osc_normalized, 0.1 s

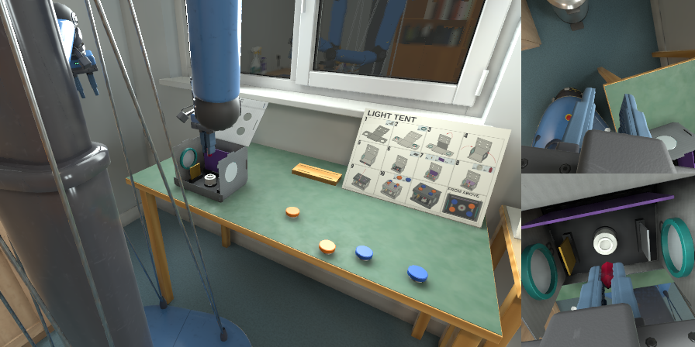R 414 -49 145, 0 -1 -100, -35 -94 1, 13. L 392 347 319, 28 12 -95, 69 -71 12, 30. Base. Camera -435 -394 528, 87 17 -47, 20 -98 2

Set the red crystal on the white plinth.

[-0.001, 0.003, -0.091, 0.000, 0.000, 0.000, 1.00, 0.000, 0.000, 0.000, 0.000, 0.000, 0.000, 0.37, 0.000, 0.000, 0.000]
